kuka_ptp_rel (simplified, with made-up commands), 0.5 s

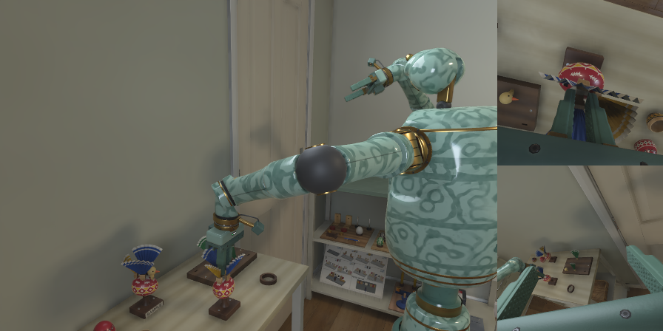R joints 96 46 -41 121 -113 84 23, 420 -90 570, 52 75 -41, 67 -66 -34, 110. L joints 73 100 -89 102 108 -75 45, 312 582 128, 9 3 -100, -38 93 0, 14. Torso joints 390. Base. Camera -371 1037 585, 76 -61 -22, -62 -78 -1

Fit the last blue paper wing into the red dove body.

L: PTP_REL {A1 -0.12, A2 -0.23, A3 0.16, A4 -0.13, A5 -0.04, A6 -0.50, A7 0.41}
L: GRIP(0.0)
